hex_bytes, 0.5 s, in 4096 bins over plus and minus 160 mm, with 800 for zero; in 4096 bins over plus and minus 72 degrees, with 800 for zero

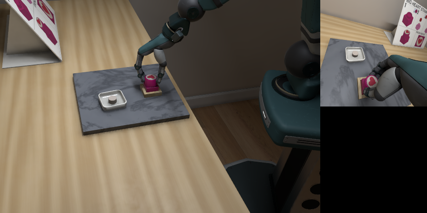R 3 564 816, 5 95 -29, -91 16 37, 31, tips 15 24 124, 21 70 126, 4 70 124. Camera 628, 3 64 77, 100 -5 0

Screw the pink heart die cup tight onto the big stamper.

7E58017FC742A139BBD358007DE8057FF8148037FD80D805
